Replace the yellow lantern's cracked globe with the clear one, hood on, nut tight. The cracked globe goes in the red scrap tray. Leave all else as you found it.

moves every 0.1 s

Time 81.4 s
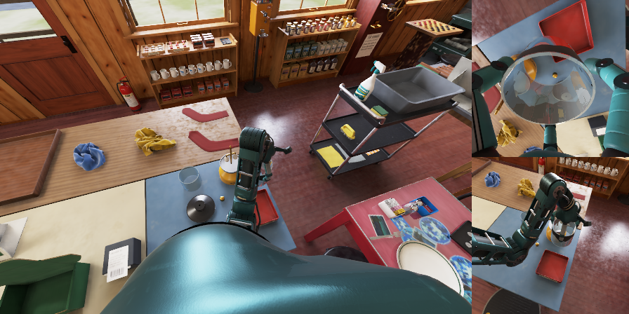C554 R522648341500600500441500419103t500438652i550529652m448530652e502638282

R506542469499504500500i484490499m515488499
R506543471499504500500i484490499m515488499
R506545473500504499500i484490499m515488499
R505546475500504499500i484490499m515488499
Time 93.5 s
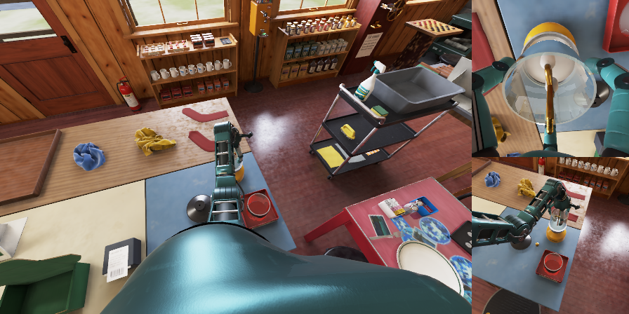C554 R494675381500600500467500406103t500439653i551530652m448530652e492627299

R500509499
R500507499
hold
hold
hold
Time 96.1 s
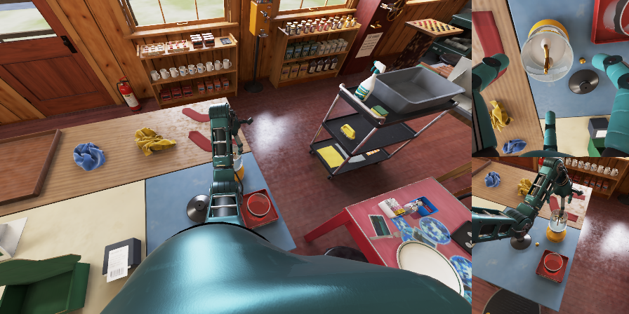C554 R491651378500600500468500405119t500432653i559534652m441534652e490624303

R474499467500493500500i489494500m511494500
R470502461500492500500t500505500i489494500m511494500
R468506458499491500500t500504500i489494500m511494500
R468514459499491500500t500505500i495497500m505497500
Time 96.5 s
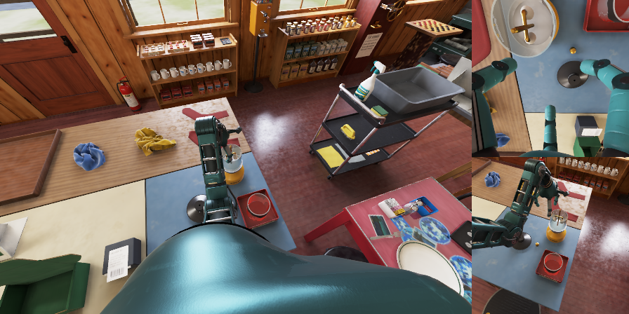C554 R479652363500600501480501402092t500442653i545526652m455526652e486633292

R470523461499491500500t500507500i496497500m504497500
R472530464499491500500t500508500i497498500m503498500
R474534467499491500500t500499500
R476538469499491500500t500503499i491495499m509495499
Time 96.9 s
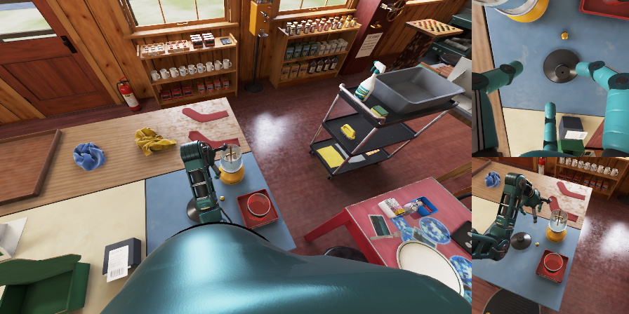C554 R468662348500600500492500400081t500449653i541524652m459524652e484641276

R478541471500492501500t500504500i499500500m501500500
R480543473500492501500t500506500i495497500m505497500
R481544475500493500500i504502501m496502501
R483545477500494500500t500501500m497502500
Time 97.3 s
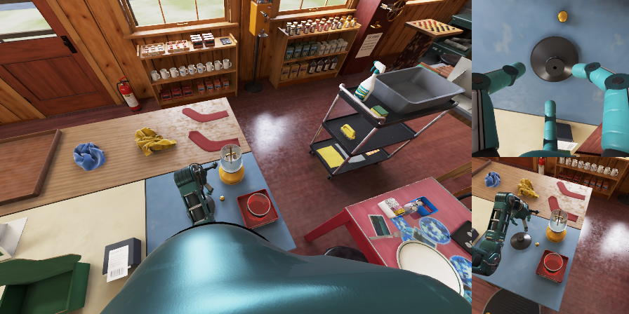C554 R458680336500600500504500400071t500453652i537521652m463521652e486645261

R486545481500495501500
R491541488500496501500
R495535494
R498526497
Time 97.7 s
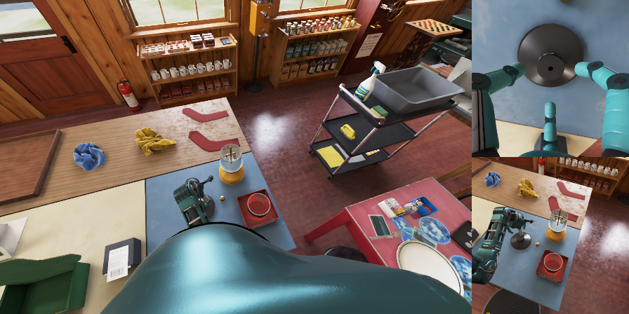C554 R453700329500600500511500401077t500453652i540523653m459523652e488646255

R500518499
R501509500
R500503500
R500500500
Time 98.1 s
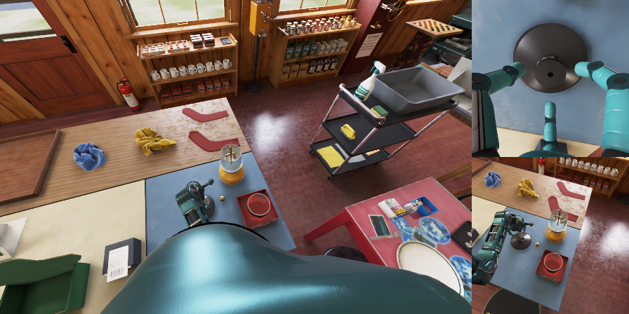C554 R453705329500600500511500401077t500453652i541523653m459523652e489646254

hold
hold
hold
R500506500t500505500i496497500m504498500
R500513499
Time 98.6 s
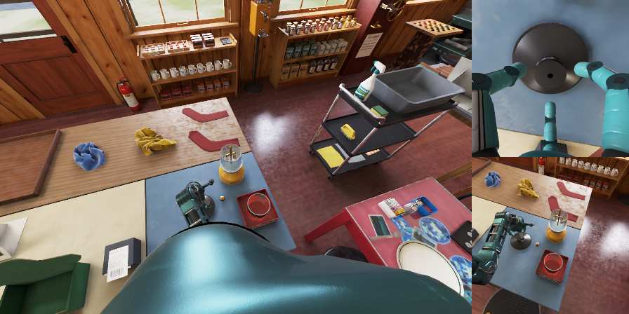C554 R453707329500600500511500401073t500456652i539522653m461523652e489646255

R500517499t500505500i495497500m504498500
R500518500t500505500i495497500m504498500
R500514500t500505500i495497500m504498500
R500509500t500505500i495497500m504498500
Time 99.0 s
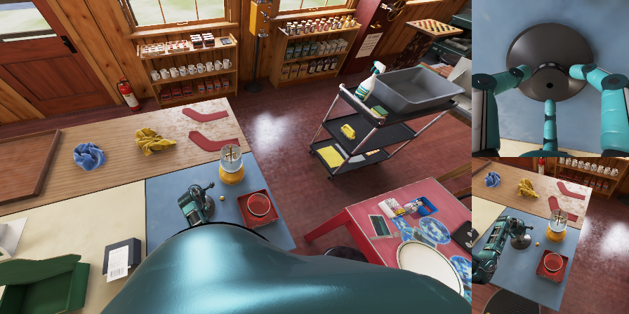C554 R453714329500600500511500401061t500462652i533519653m465520652e488646255

R500505500t500505500i495497500m504498500
Rt500505500i495497500m504498500
Rt500505500i495497500m504498500
Rt500499500i499499500m504498500
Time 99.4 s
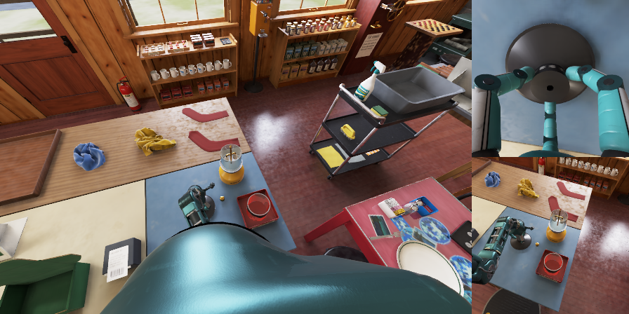C554 R453715329500600500511500401051t500466653i529517653m470517652e488646255

Rt500499500m504498500
Rt500502499i497498499m501500500
Rt500508498i490494497m507496498
Rt500513496i484491494m513492495
Rt500515495i481489492m517490493
hold
R500498500
R500491500
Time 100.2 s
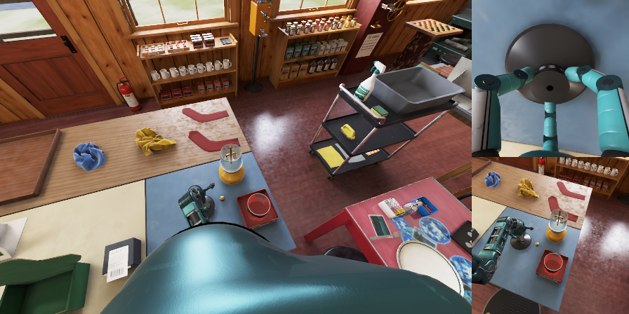C554 R453715329500600500511500401048t500468652i528516653m472516652e488646255

R500482501
R502469503
R505458506500501500500
R508452511500503500500
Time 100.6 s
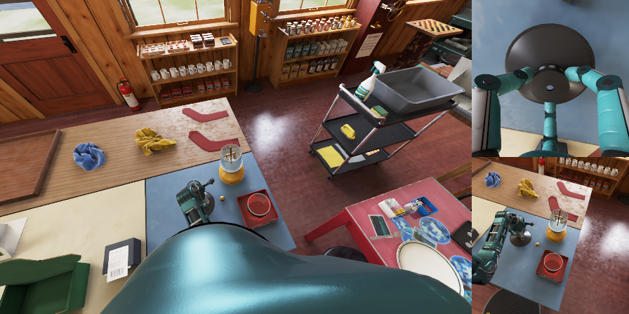C554 R453705329500600500511500401048t500468652i528516653m472516652e489646255

R511450515500505500500
R514450518499506500500
R515451520499506499500
R516451522500506499500
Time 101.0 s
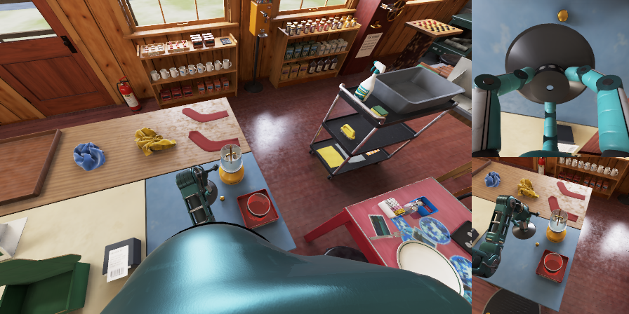C554 R459681337500600500502500400048t500468652i528516653m472516652e486645263

R516451523500506500500
R517452522500506500500
R517452522499506499500
R517452523499506499500
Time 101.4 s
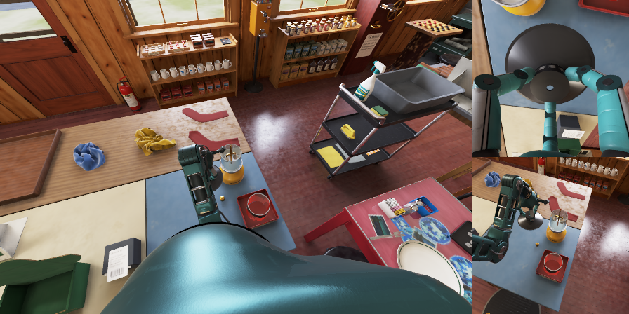C554 R467660346500600500493500400048t500468652i528516653m472516652e483640277

R518454525500507500500
R521462528500508500500
R524471532500508500500
R527484535500507499500
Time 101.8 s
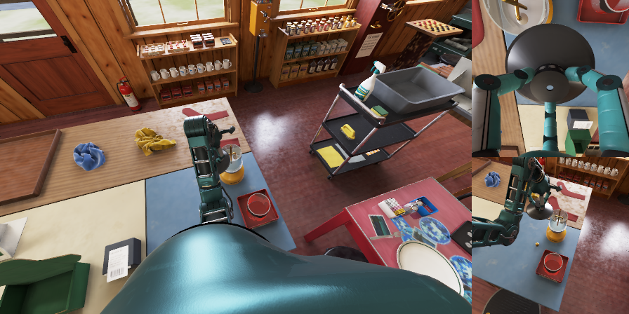C554 R476643359500600500482500402048t500468652i528516653m472516652e484631294

R528496537500507499500
R527501535500507500500i481491492m516491494
R524502531501506500500i481491492
R519502526501505500500i481491493
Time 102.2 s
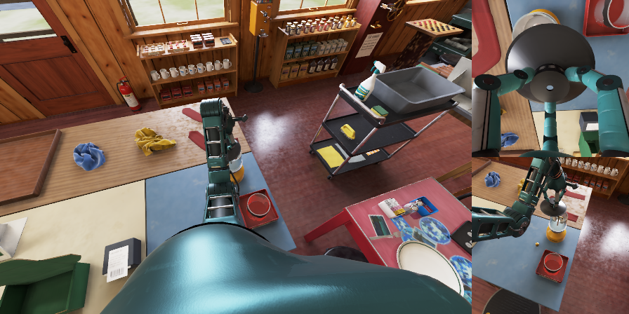C554 R488643373500600499472499404048t500468652i527516653m472516652e488623303

R515501521501505500500i481491493
R511500515i481491493m516492494
R507500510501502500500i481491493m516492494
R504500505i481491493m516492494
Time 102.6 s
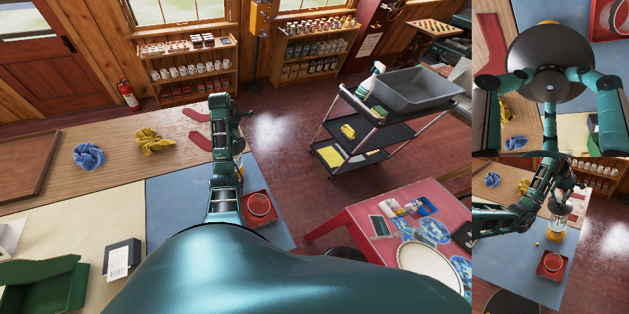C554 R493643380500600499468499405048t500468652i528516653m472516652e491619308

Ri481491493m516492494
Ri481491493m516492494
Ri481491493m516492494
R499501499i481491493m516492494
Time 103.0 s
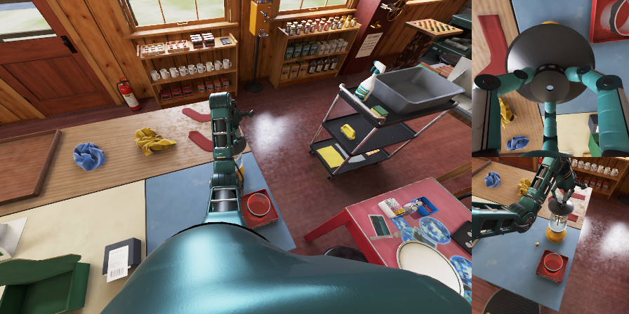C554 R493643381500600500467500406048t500468652i528516653m472516652e491619308

R500508499i481491492m516492494
R500515500i481491492m516492494
R501523499i481491493m516492494
R500527499i481491493m516492494
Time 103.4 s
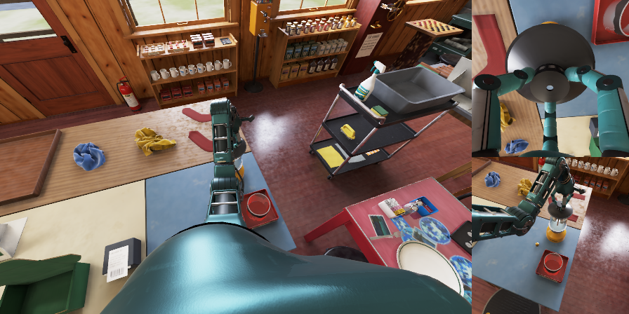C554 R493650381500600500467500406048t500468652i527516653m472516652e491621306

R500525500i481492493m516492494
R500520500i481492493m516492494
R500514500i481492493m516492494
R500511499i481492493m516492494
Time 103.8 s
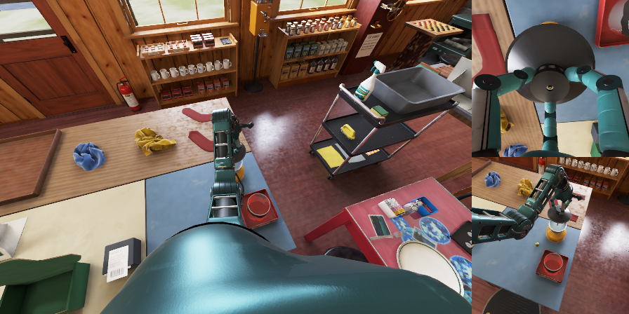C554 R493659381500600500467500406048t500468652i528516653m472516652e491624303

R500508500i481492493m516492494
R500506499i481492493m516492494
R500503500i481492492m516492494
Ri481492492m516492494
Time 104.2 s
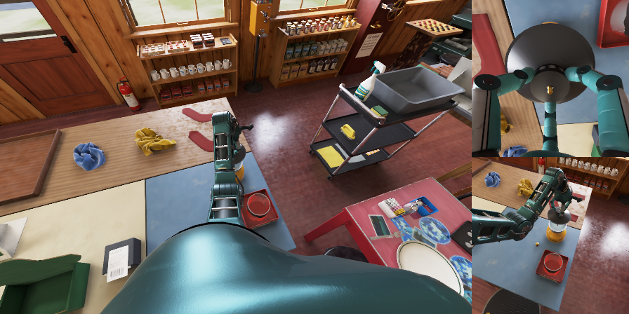C554 R493662381500600500467500406048t500468652i528516653m472516652e491625302

Ri480492493m516492494
Ri481492493m516492494
Rt500510497i485494495m513494496
Rt500504499i495498499m504498499
Rt500499500i501500500m499500500
R500500500500501500500t500499500m499501500
R500499500t500498500i501501500m499501500
R500492500t500498500i502501500m498501500
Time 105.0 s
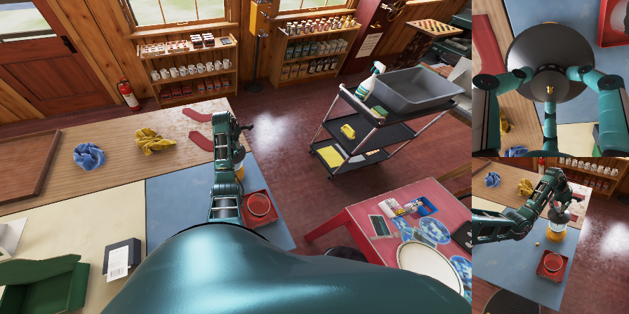C554 R493661381500600500466500406053t500465652i530517653m470517652e491625302

R500484499t500495500i506503500m496502500
R500478498
R499476496500499500500
R495482485500498500500i501501499
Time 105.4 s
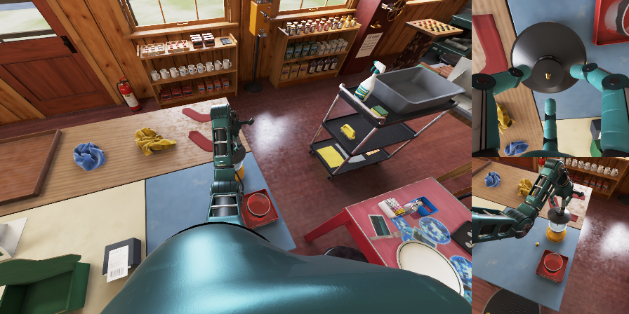C554 R493652380500600501467500406062t500460652i535520653m466519652e491623304

R491490472500497500500
R487496460499496500500
R484498452499495500500
R484501450499495500500
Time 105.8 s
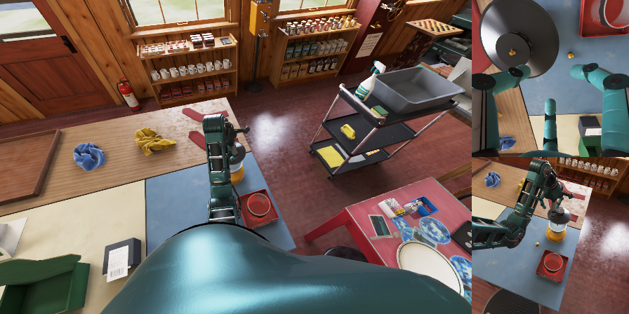C554 R487650362500600501473501404063t500460652i535520652m466520652e489631294

R485505452499496500500
R488515460499496500500
R490528468499497500500
R492540477499498500500
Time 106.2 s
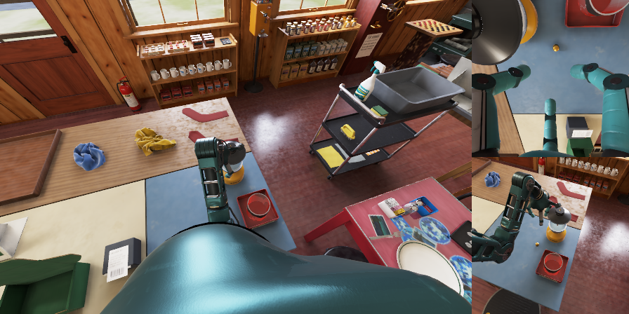C554 R482659346500600501478501403063t500460652i535520652m466520652e488640279

R495548483499498500500
R497553489
R498554493500499500500
R498554495
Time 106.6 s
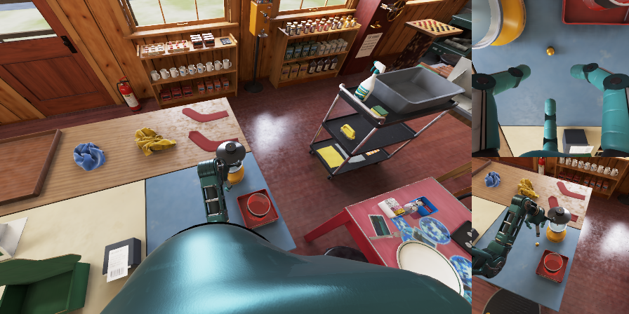C554 R481682341500600499480499402063t500460652i535520652m466520652e490645265

R499553497
R500552498
R500550499
R500544500
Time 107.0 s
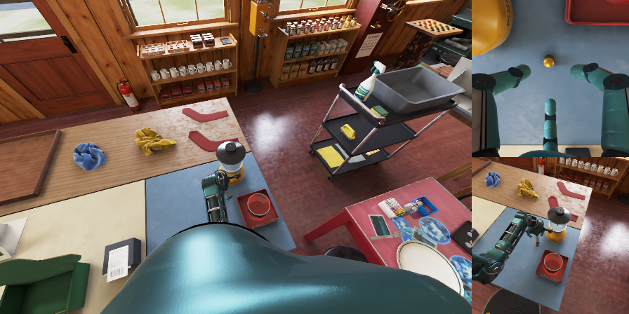C554 R480704340500600499480499402063t500460652i535520652m466520652e491646259

R500535500
R500525500
R500517500
R500508501
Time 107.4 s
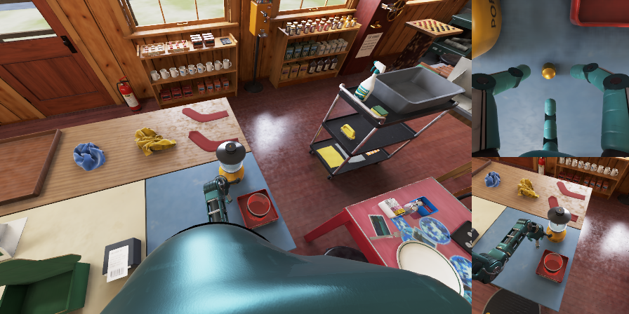C554 R480714340500600500480500402063t500460652i535520652m466520652e491646260

R500502500
R500500500
hold
R500501500t500503500i498499500m502499500
R500505501t500508500i493496500m507496500
R500510502t500512500i490494500m510494500
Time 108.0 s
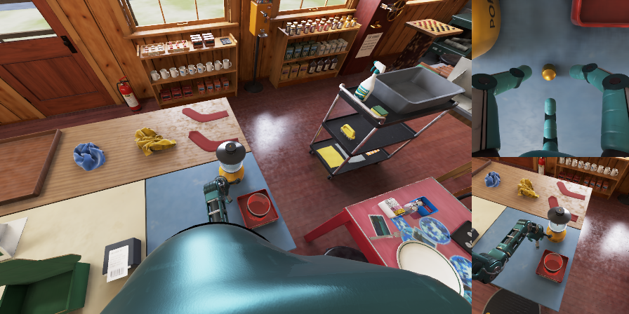C554 R480715341500600500480500402057t500464652i533519652m468518652e491646260

R501514502t500512500i490494500m510494500
R501516501t500512500i490494500m510494500
R500514500t500507500i490494500m509495500
R500509500t500505500i496498500m504497500
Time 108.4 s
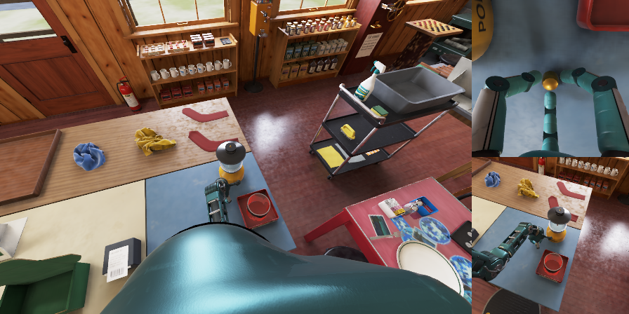C554 R481721341500600500480500402028t500478652i520512652m480511653e491645262

R500504500t500503500i496498500m504498500
Rt500505498i494497497m506496497
Rt500513494i483490491m517490491
Rt500520490i476486485m524486484
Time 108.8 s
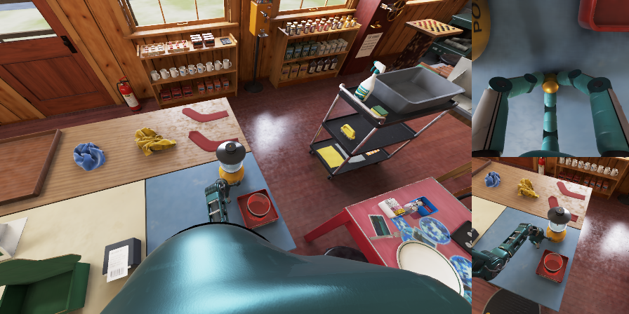C554 R481722341500600500480500402021t500481652i517510652m484509652e491645262

Rt500518491i479488487m521488486
Rt500516492i481489489m520489488
Rt500515492i482490489m518489489
Rt500515493i483490490m517490490
Rt500514493
Ri484490491
Rm516490491
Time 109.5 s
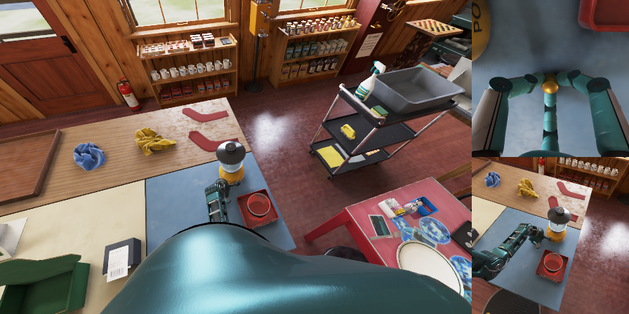C554 R481722341500600500480500402019t500482652i516509651m485509651e491645262

Ri484490491m516490491
hold
hold
R500493500
